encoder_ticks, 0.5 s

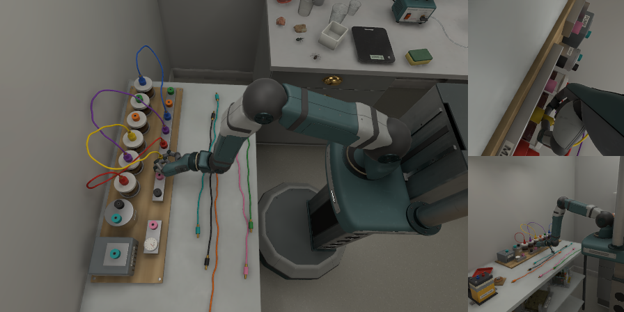R joints 5 66 105 -67 -75, 693 -82 59, 68 -64 -35, 70 71 6, 2, tips 14 34 106, 18 57 110, 7 45 63. Torso joints 747. Base. Camera 477 358 994, -5 -44 -90, -100 -1 6
2104,2801,3240,1285,1198,2,14,34,106,18,57,110,7,45,63,747,0,0,2048

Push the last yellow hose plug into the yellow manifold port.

2096,2778,3289,1264,1197,17,14,22,107,17,72,108,7,44,68,747,0,0,2047
